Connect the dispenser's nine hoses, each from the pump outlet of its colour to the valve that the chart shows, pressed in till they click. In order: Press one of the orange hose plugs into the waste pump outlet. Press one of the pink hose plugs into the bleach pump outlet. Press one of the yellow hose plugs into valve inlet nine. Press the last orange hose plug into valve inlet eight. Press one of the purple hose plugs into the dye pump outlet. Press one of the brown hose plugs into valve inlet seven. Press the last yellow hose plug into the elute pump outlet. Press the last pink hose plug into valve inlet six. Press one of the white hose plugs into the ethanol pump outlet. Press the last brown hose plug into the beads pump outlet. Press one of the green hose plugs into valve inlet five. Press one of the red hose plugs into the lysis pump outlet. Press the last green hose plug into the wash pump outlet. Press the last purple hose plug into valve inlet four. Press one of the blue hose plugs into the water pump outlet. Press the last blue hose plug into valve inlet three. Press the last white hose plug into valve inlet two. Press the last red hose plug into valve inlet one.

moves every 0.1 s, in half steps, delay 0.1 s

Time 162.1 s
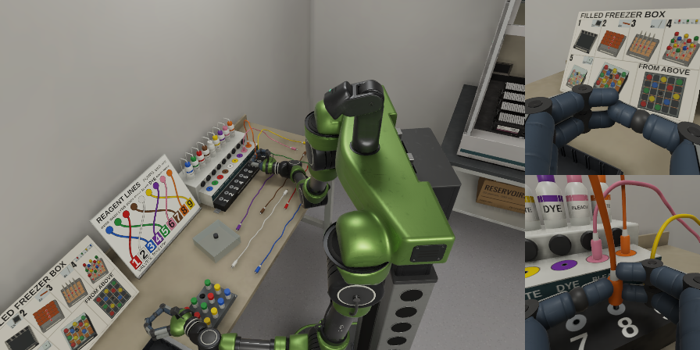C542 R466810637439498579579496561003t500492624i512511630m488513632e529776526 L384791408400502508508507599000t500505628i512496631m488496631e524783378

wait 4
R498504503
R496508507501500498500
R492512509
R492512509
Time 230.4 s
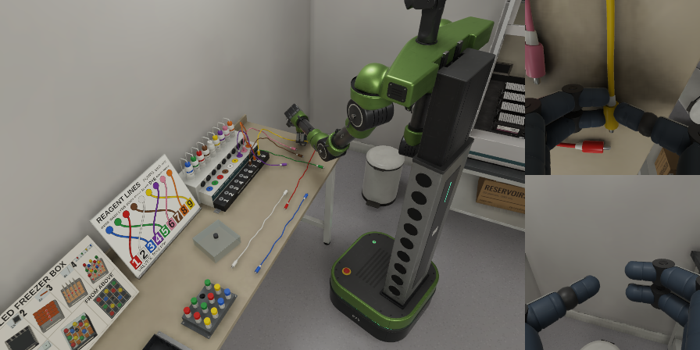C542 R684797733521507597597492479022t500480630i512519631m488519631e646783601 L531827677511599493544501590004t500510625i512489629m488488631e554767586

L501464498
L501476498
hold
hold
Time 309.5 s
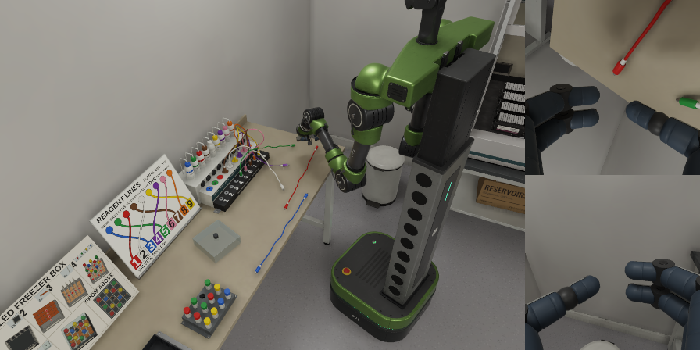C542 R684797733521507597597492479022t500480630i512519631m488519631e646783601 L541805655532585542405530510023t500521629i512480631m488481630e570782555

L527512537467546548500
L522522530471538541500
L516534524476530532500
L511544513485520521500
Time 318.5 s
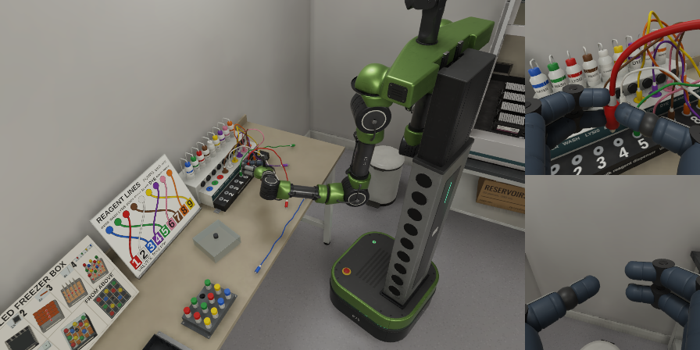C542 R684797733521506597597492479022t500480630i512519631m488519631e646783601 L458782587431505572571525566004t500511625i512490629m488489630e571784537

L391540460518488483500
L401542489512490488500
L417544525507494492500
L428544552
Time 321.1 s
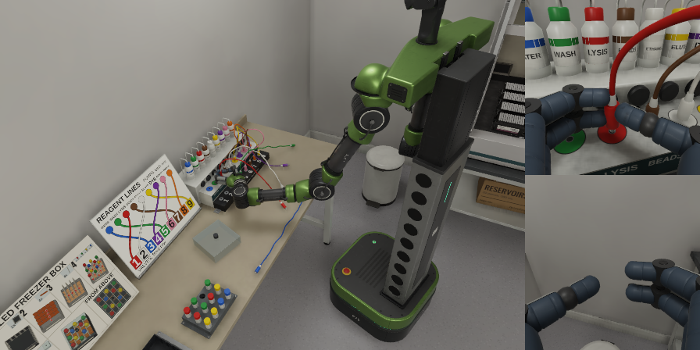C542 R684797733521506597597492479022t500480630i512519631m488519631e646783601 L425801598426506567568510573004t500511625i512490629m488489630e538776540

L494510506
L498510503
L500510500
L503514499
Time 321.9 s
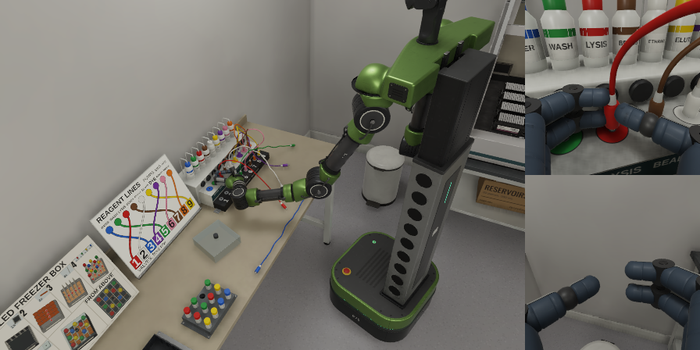C542 R684797733521506597597492479022t500480630i512519631m488519631e646783601 L424804599426506567568510573004t500510624i512490629m488489630e535774541

L503540499
hold
hold
L503518499
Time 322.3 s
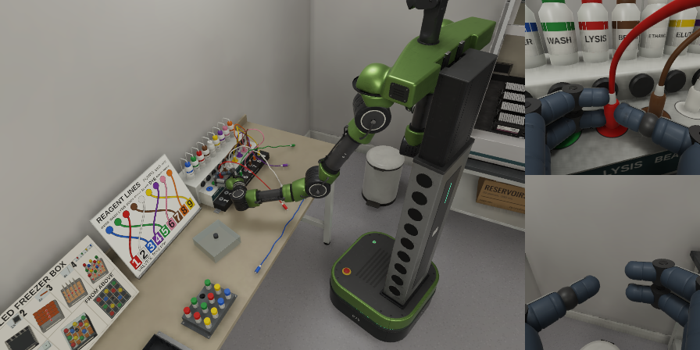C542 R684797733521506597597492479022t500480630i512519631m488519631e646783601 L424806599426506567568511573003t500510624i512489629m488489631e534774541

L503508499
L503500499
L503494499
hold
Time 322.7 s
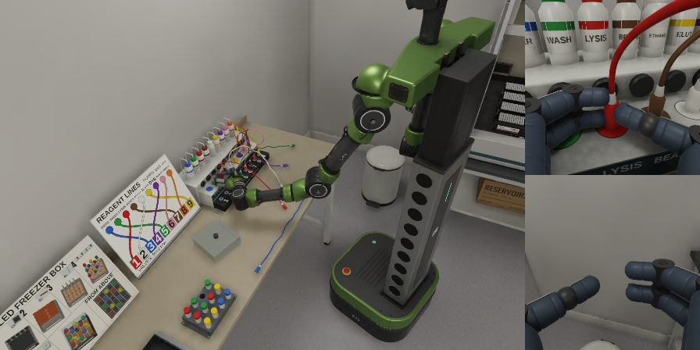C542 R684797733521506597597492479022t500480630i512519631m488519631e646783601 L424806599426507567568510573003t500510624i512490629m488489631e535774541

hold
hold
hold
Lt500485490
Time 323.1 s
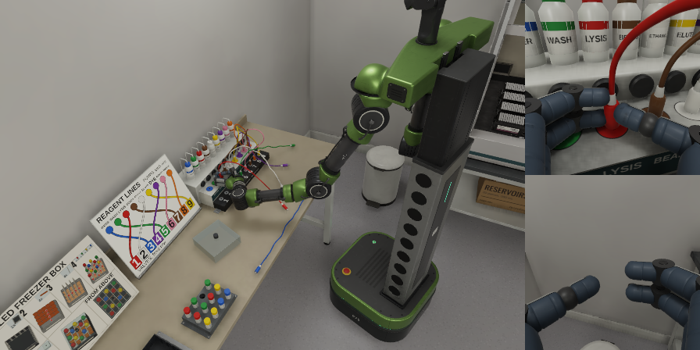C542 R683797733521506597597492479022t500480630i512519631m488519631e646783601 L424806599426507567568510573003t500510624i512490629m488489631e536775541

Lt500490495i500510494m500513492
Lt500501501i500500498m500502497
Lt500509505i500492501m500493500
Lt500510505i500491501m500492500
Lt500511505i500491501m500492500
Lt500505502i500496501m500496500
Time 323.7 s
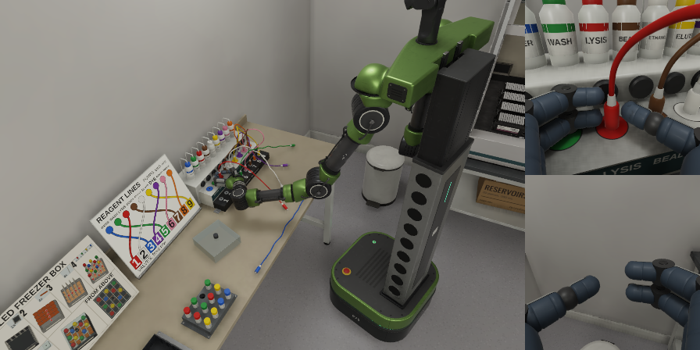C542 R684797733521506597597492479022t500480630i512519631m488519631e646783601 L424805599426507567568510573018t500518629i512483630m488483631e536775541

Lt500501500i500499500
L503498499i500501500m500501500
L505496496
L510494492
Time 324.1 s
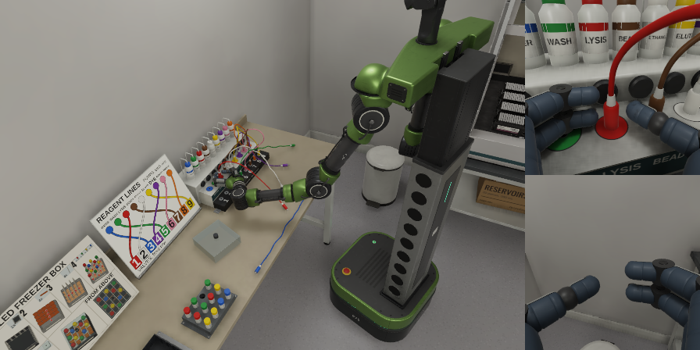C542 R684797733521506597597492479022t500480630i512519631m488519631e646783601 L424805599426507567568510573023t500521630i512480631m488481631e536775541

L515490479
L523486465
L531480441
L537474424
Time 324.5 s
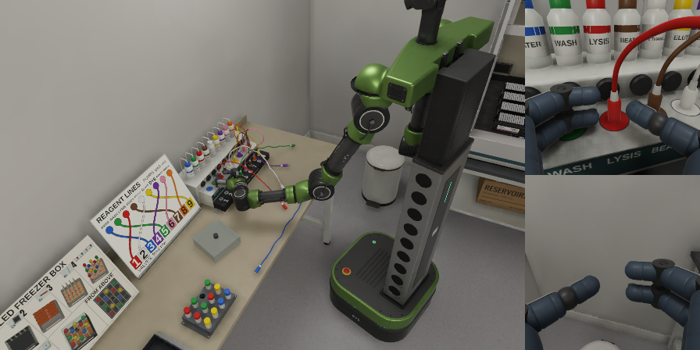C542 R684797733521506597597492479022t500480630i512519631m488519631e646783601 L427804596426507567568510573022t500521629i512481630m488481631e538776540

L541468406501500503500
L543466398500500504500
L545460406494502513500
L549454422488502521500
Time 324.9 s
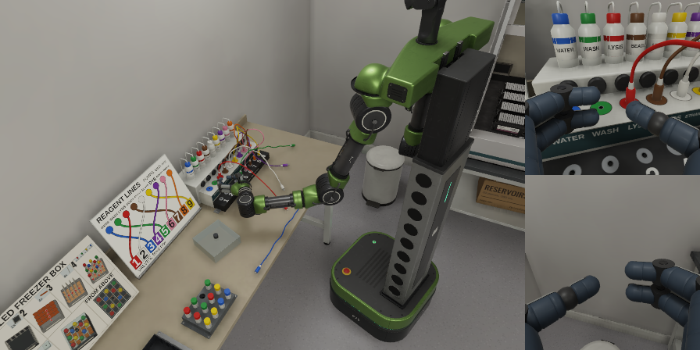C542 R684797733521506597597492479022t500480630i512519631m488519631e646783601 L433799581426506567568511573022t500521629i512481630m488481631e546779536

L552446452479506534500
L556440480472508546500
L558434509464510560500
L561430527460512569500
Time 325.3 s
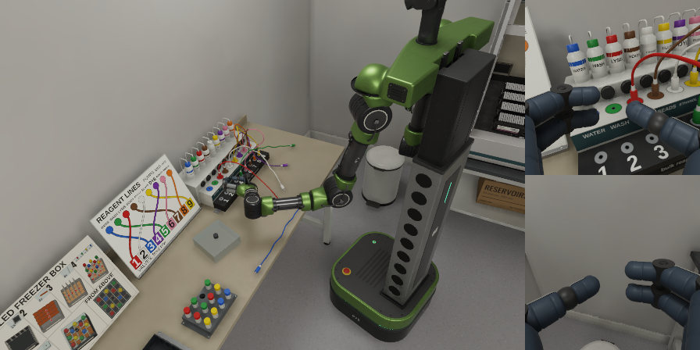C542 R684797733521506597597492479022t500480630i512519631m488519631e646783601 L441791574428500569566532568022t500521629i512481630m488481631e554781534

L562430540458516573500
L561430546455518574500
L560434551455520574500
L559438552454520575500
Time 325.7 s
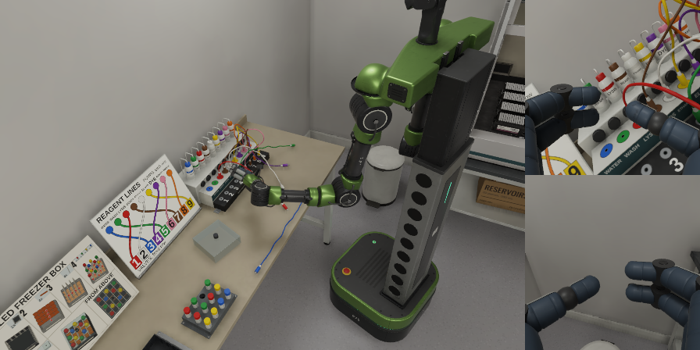C542 R684797733521506597597492479022t500480630i512519631m488519631e646783601 L450780580436490576550570551022t500521629i512481630m488481631e562783536

L558442554455524574500
L557448556454524573500
L555452557454526573500
L555456559455528571500
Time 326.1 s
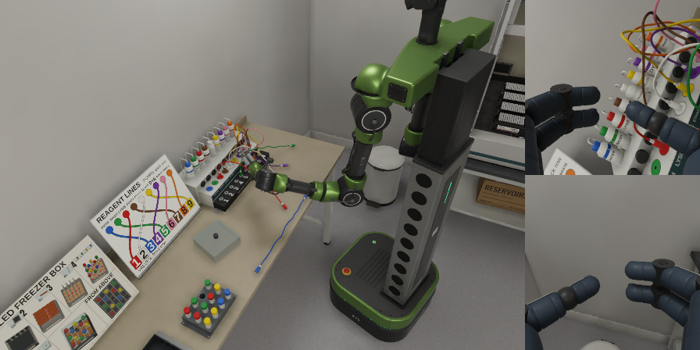C542 R684797733521506597597492479022t500480630i512519631m488519631e646783601 L460771590451488586521594526022t500521629i512481630m488481631e567784537

L554462561455530571500
L553466563453532570500
L550470563454534568500
L549472565454536568500
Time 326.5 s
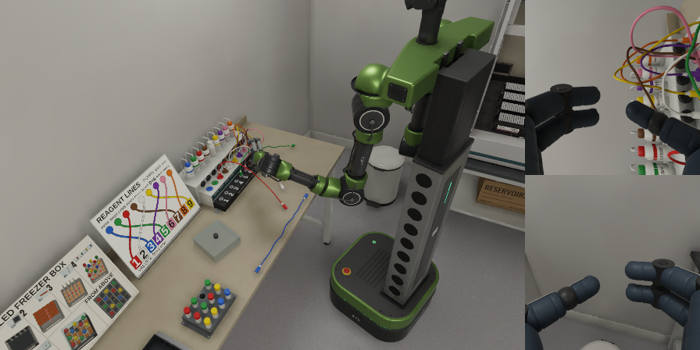C542 R684797733521506597597492479022t500480630i512519631m488519631e646783601 L469765600469495595484599500022t500521629i512481630m488481631e568784538

L550478568455538566500
L551482571455538566500
L550488572455540566500
L549492574453540565500
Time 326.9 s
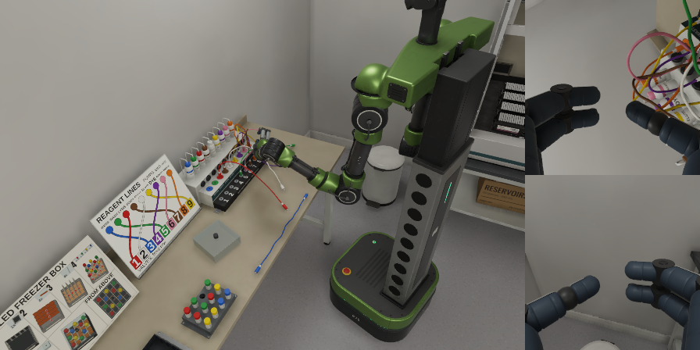C542 R684797733521506597597492479022t500480630i512519631m488519631e646783601 L477762611488512599448584484022t500521629i512481630m488481631e565783540

L549498577454542564500
L548502578455544562500
L549508581454546561500
L550514584452546560500
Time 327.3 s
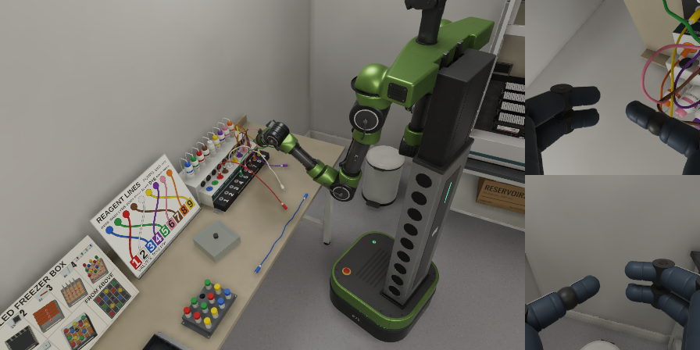C542 R684797733521506597597492479022t500480630i512519631m488519631e646783601 L485763623503535594419555482022t500521629i512481630m488481631e562783543

L549520586453546558500
L550526587451548557500
L550532587451548554500
L550540587447548552500
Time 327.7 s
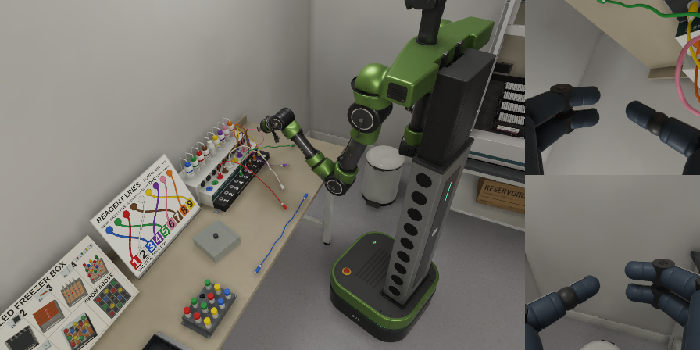C542 R684797733521507597597492479022t500480630i512519631m488519631e646783601 L493767637510561579403522495022t500521629i512481630m488481631e559781550

L550546584447548549500
L550552584445548548500
L547558580443550547500
L547564577441550544500
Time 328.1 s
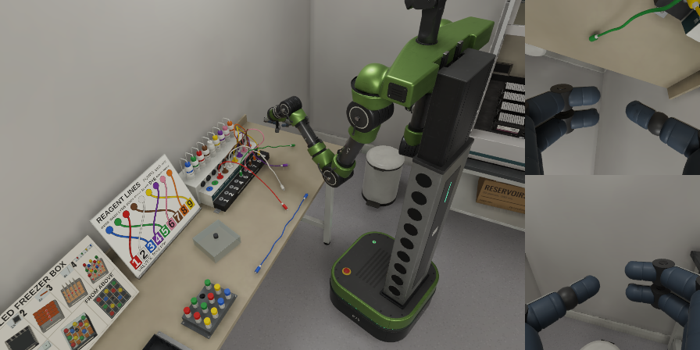C542 R684797733521507597597492479022t500480630i512519631m488519631e646783601 L500776650508584554402497519022t500521629i512481630m488481631e557779560

L545568572439548543500
L543570568437548539500
L543574561435546538500
L540574554435546533500
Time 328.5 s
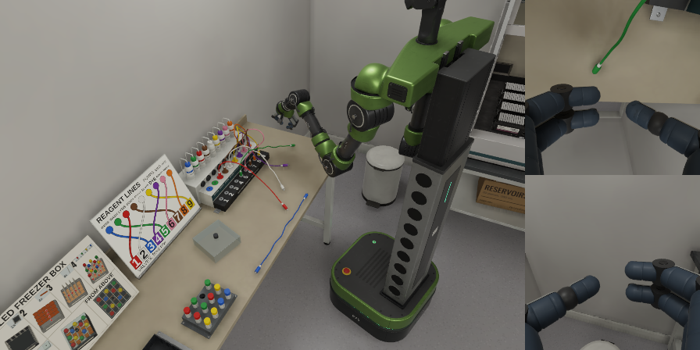C542 R684797733521507597597492479022t500480630i512519631m488519631e646783601 L507787661497598522413487547022t500521629i512481630m488481631e559776571

L535574547437542530500
L530574539441538528500
L525576529452532522500
L518578520462526517500
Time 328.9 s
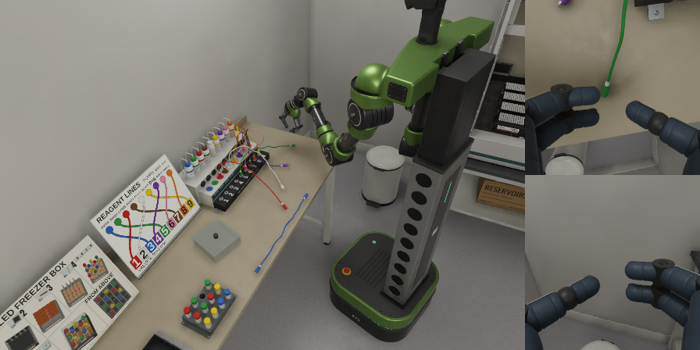C542 R684797733521507597597492479022t500480630i512519631m488519631e646783601 L512800669482598490428494569022t500521629i512481630m488481631e561771582

L513574510475518511500
L509566505484510507500
L505554499
L502538497
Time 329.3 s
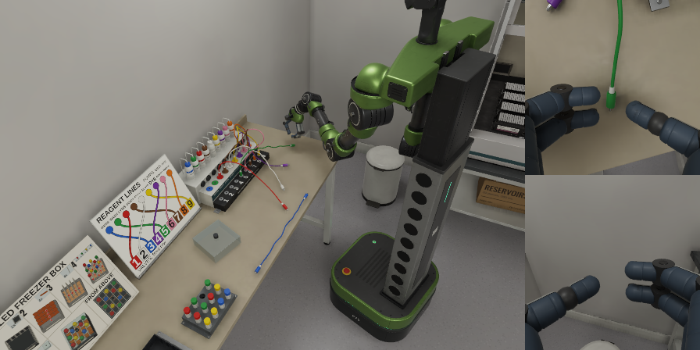C542 R684797733521507597597492479022t500480630i512519631m488519631e646783601 L514811671474594477436501576022t500521629i512481630m488481631e563769587

L501522498
hold
hold
hold
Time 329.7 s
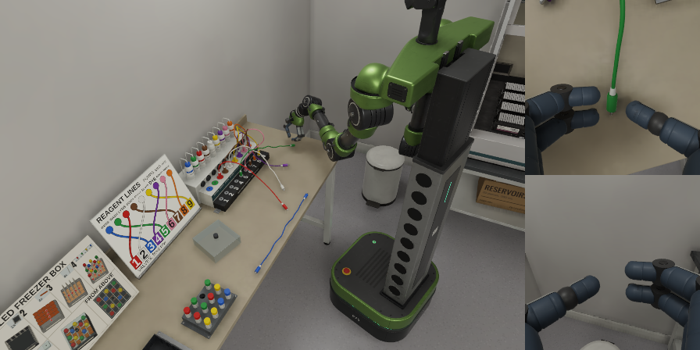C542 R684797733521507597597492479022t500480630i512519631m488519631e646783601 L514815671474594477436501577022t500521629i512481630m488481631e563769587

hold
hold
hold
L499498495
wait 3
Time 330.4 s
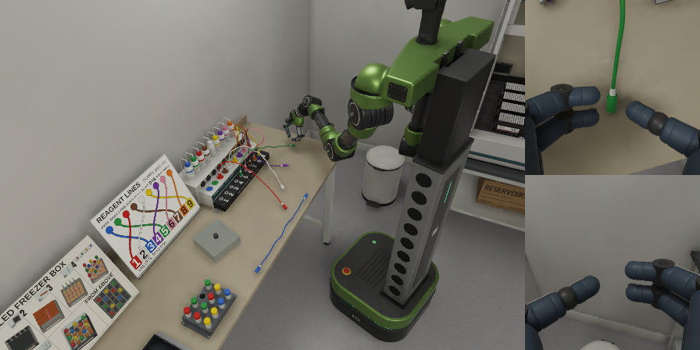C542 R684797733521507597597492479022t500480630i512519631m488519631e646783601 L514815670474594477436501577022t500521629i512481630m488481631e563769587

L499500497
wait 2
L499504497
L499512497500498500500
L499526497
L498538499499496502500
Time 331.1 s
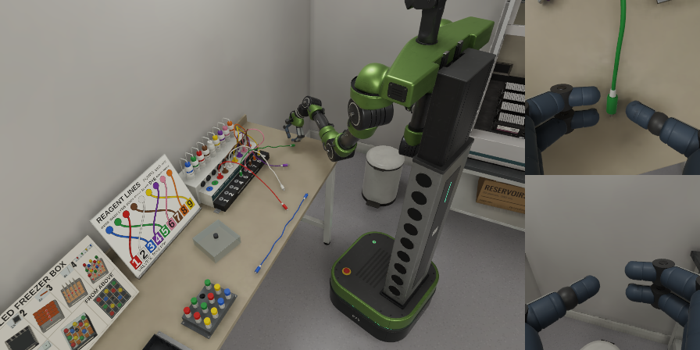C542 R684797733521507597597492479022t500480630i512519631m488519631e646783601 L514817670474594477435501576022t500521629i512481630m488481631e563769587

L500544500
L501544498
L501540498502500501500
L499536497
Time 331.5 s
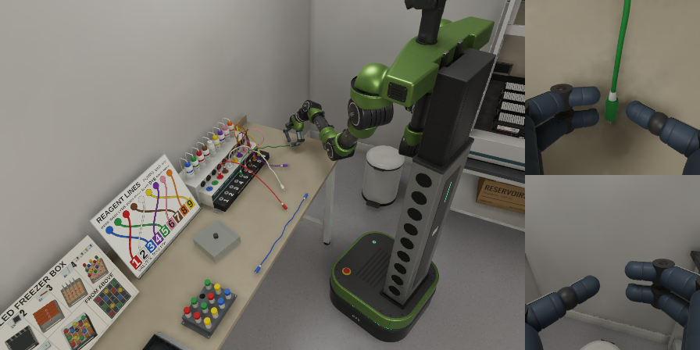C542 R684797733521507597597492479022t500480630i512519631m488519631e646783601 L514823670474593476434501575022t500521629i512481630m488481631e563768587

L499526497
L499516497
hold
L501502498
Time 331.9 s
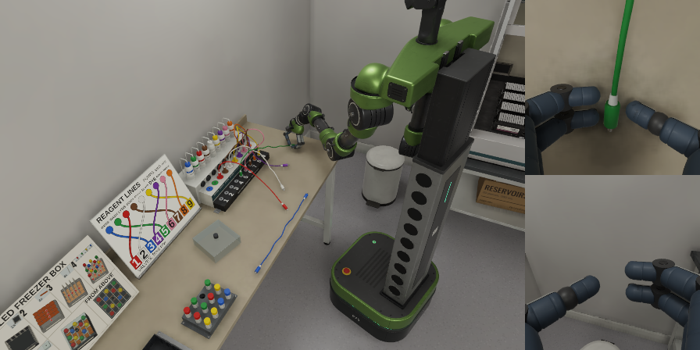C542 R684797733521507597597492479022t500480630i512519631m488519631e646783601 L513828670473593476434500575022t500521629i512481630m488481631e563768587

hold
Lt500496500i500504500m500504500
Lt500495500i500505500m500505500
Lt500495500i500505500m500505500
Lt500495500i500505500m500505500
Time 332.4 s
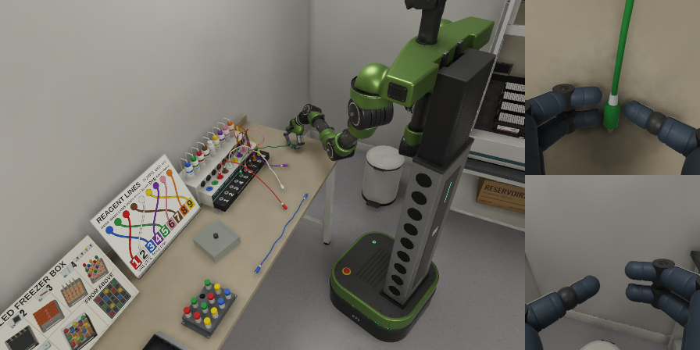C542 R684797733521507597597492479022t500480630i512519631m488519631e646783601 L514828670473593476434500575017t500518629i512483631m488484631e563768587

Lt500495500i500505500m500505500
Lt500495500i500505500m500505500
Lt500501500i500505500m500500499
Lt500495497i500503498m500504498
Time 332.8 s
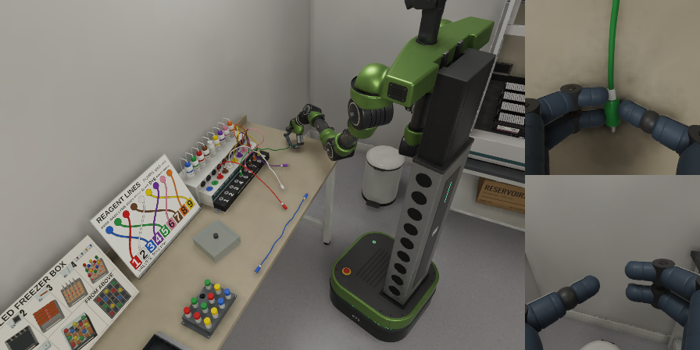C542 R684797733521507597597492479022t500480630i512519631m488519631e646783601 L514828671473593476434500575008t500513630i512488631m488488631e563768587

Lt500486490i500509494m500511493
Lt500478483i500514490m500517490
Lt500478482i500516489m500518488
Lt500481485i500517489m500519488
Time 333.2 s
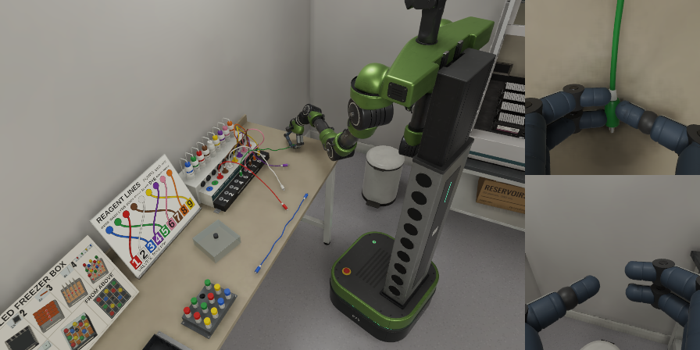C542 R684797733521507597597492479022t500480630i512519631m488519631e646783601 L514828671473593476434500575004t500510627i512490630m488488630e563768587

Lt500483487i500517488
L499494497
L499488497t500483488
L499476497
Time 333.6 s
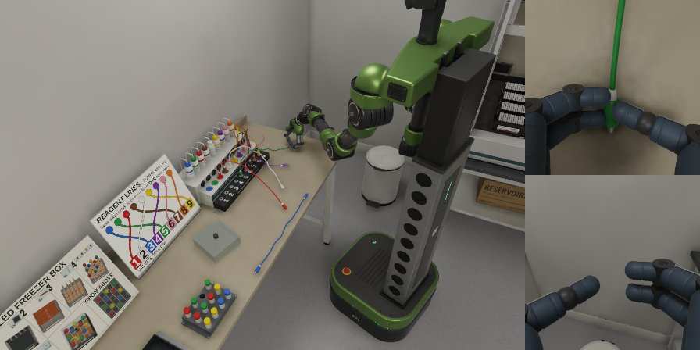C542 R684797733521507597597492479022t500480630i512519631m488519631e646783601 L514828671473593476434500575003t500509626i512490630m488488631e563768587

L500466496
L499458497
L501456498
L501460498
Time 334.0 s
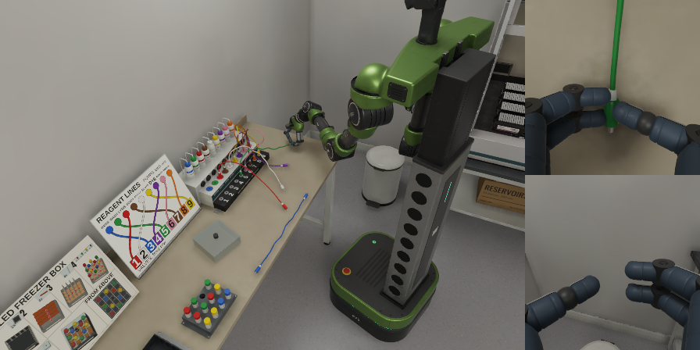C542 R684797733521507597597492479022t500480630i512519631m488519631e646783601 L514823670473593476434500575003t500509626i512490630m488488631e563769587

L501470498
L499480497t500483489i500518487m500520487
hold
hold
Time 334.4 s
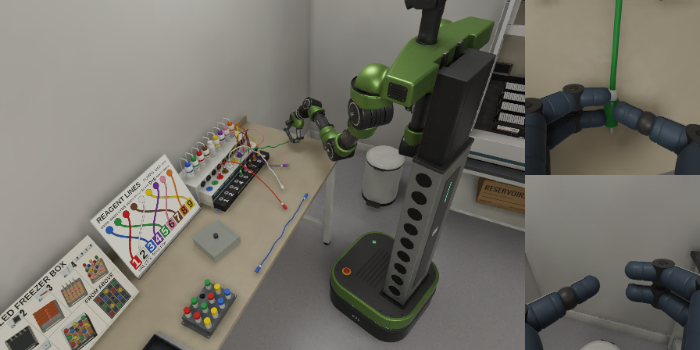C542 R684797733521507597597492479022t500480630i512519631m488519631e646783601 L514818671473593476434500575003t500509626i512490630m488489631e563769587

hold
hold
L502510497
L502522497
L502536497
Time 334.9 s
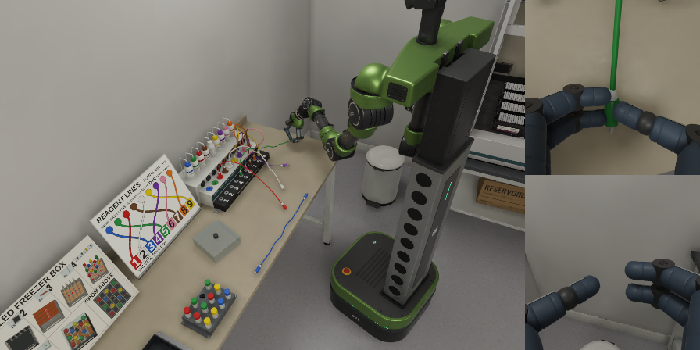C542 R684797733521507597597492479022t500480630i512519631m488519631e646783601 L514819670473593476434500575003t500509627i512490630m488489631e563769587

L500544496
L499542497t500484490m500520486
L499536497t500487493i500514490m500516490
L501524498t500496498i500505497m500506497
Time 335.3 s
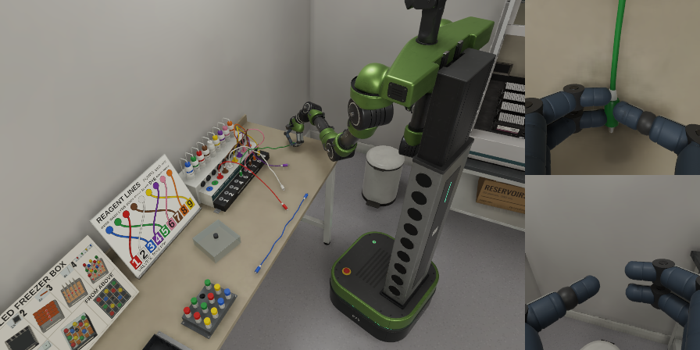C542 R684797733521507597597492479022t500480630i512519631m488519631e646783601 L514825670473593476434501575003t500509627i512490630m488489631e563769587

Lt500501500i500499500m500499500
Lt500502500i500498500m500498500
Lt500503500i500496500m500497500
Lt500504500i500495500m500496500
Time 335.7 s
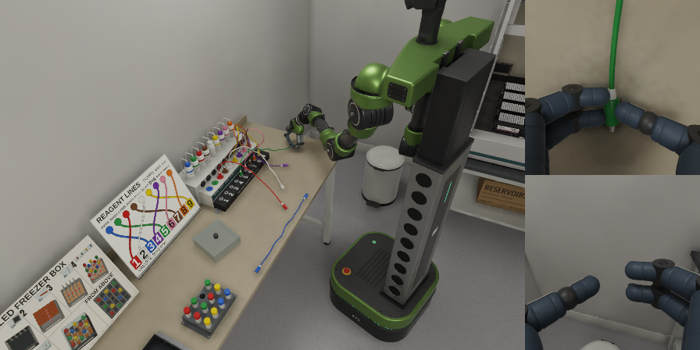C542 R684797733521507597597492479022t500480630i512519631m488519631e646783601 L514828670473593476434500575006t500511627i512489631m488487631e563768587

R499498497 Lt500509501i500493500m500493499
L499498497m500495499
Lt500505502i500496500
Lm500499500
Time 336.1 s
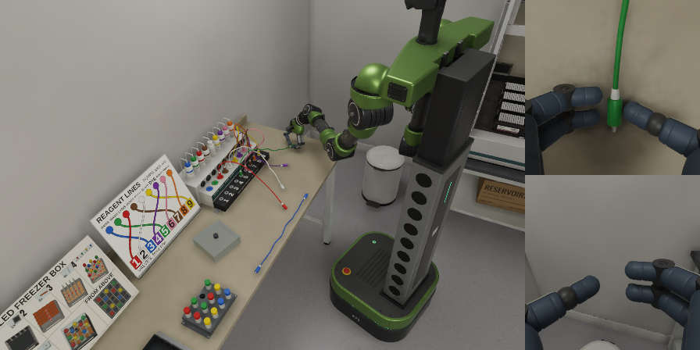C542 R684797733521507597597492479022t500480630i512519631m488519631e646783601 L514828670473593476434500575020t500519628i512482630m488481630e563769587

L499494497
L499476497
L499454497
L499434497
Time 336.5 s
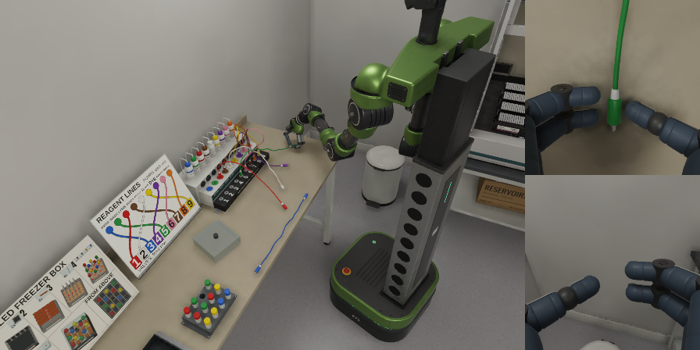C542 R684797733521507597597492479022t500480630i512519631m488519631e646783601 L514826670473593476434500575022t500520629i512481631m488481631e563769587

L499430497
L499446497
hold
hold
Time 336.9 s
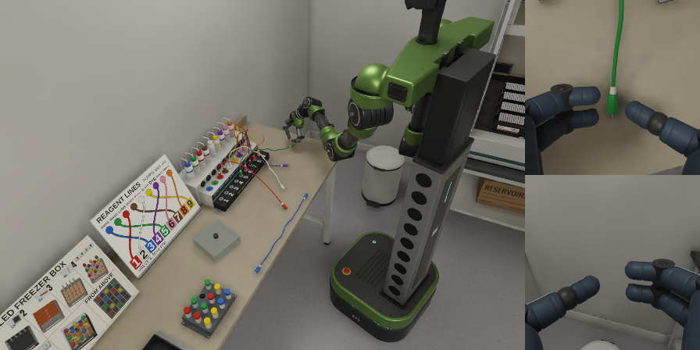C542 R684797733521507597597492479022t500480630i512519631m488519631e646783601 L514817670473593477434500575022t500520629i512481631m488481631e563769587

hold
hold
hold
L499504497509496489500
L499512497518494478500
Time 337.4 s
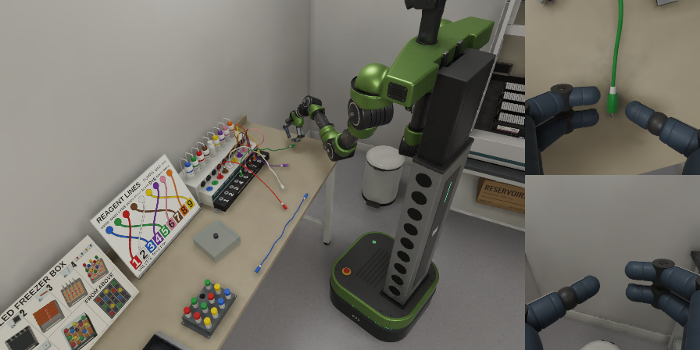C542 R684797733521507597597492479022t500480630i512519631m488519631e646783601 L514816670474594476434500575022t500520629i512481631m488481631e563769587

L496530495527490472500
L496544495528490470500
L498550496521492477500
L498546499
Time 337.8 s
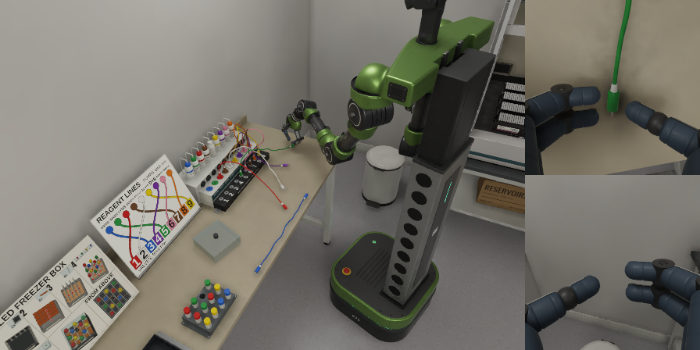C542 R684797733521507597597492479022t500480630i512519631m488519631e646783601 L513821670488599488431501572022t500520629i512481631m488481631e561770583

L499542497
L501536498
L501526498
L499516497
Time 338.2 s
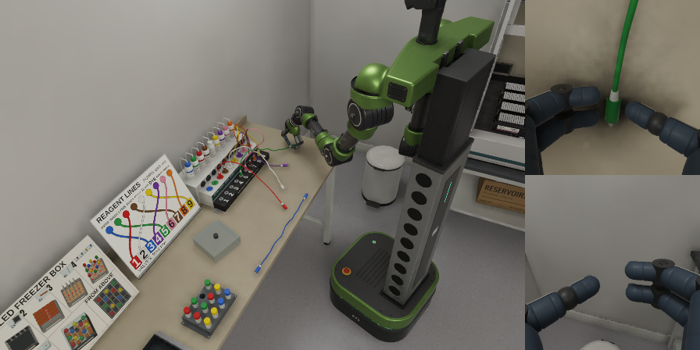C542 R684797733521507597597492479022t500480630i512519631m488519631e646783601 L514828670492599491430501571022t500520629i512481631m488481631e560771582

hold
L499502497
hold
Lt500495500i500505500m500505500
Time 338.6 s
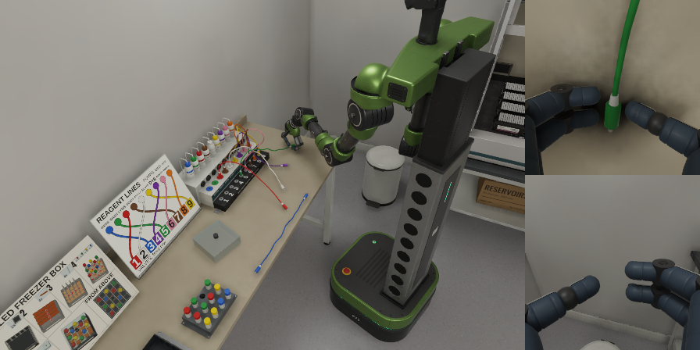C542 R684797733521507597597492479022t500480630i512519631m488519631e646783601 L513829670492599491430501571022t500520629i512481631m488481631e560771582

hold
Lt500495500i500505500m500505500
Lt500495500i500505500m500505500
Lt500495500i500505500m500505500
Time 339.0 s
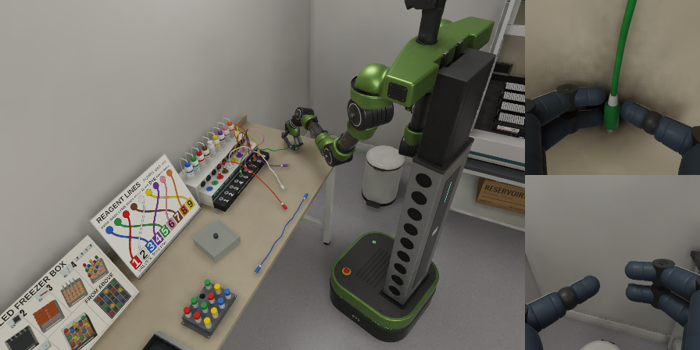C542 R684797733521507597597492479022t500480630i512519631m488519631e646783601 L513829670492599491430501571012t500515629i512486631m488486631e560771582

Lt500499500i500505500m500501500
Lt500499500i500501500
Lt500491494i500506496m500507496
Lt500482487i500512492m500514492
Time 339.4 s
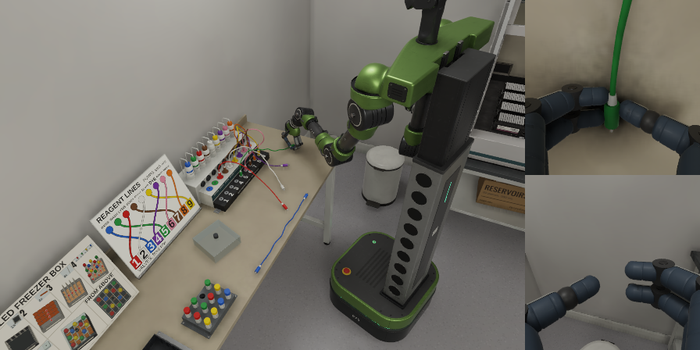C542 R684797733521507597597492479022t500480630i512519631m488519631e646783601 L513829670492599491430501571009t500514630i512489631m488486631e560771582

Lt500477481i500518488m500519488
hold
Lt500480484
L501496498t500481485
